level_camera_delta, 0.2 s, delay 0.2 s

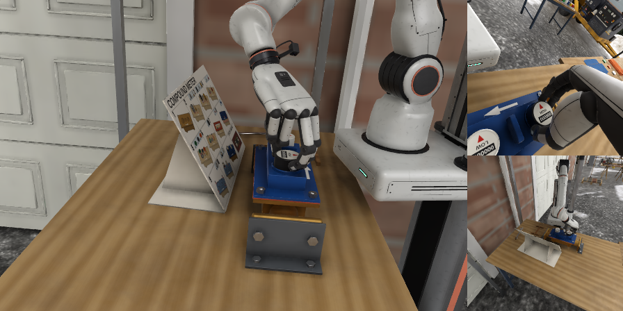R 137 343 804, 0 100 0, 55 0 -84, 50, tips 23 30 176, 35 102 178, 9 102 177, -14 61 80, -31 59 72. Base. Camera 516, 2 40 92, 100 -6 0

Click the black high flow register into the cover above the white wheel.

R500489500500500500510t500493500i500507500m500506500r500499502l500499502 B500500500
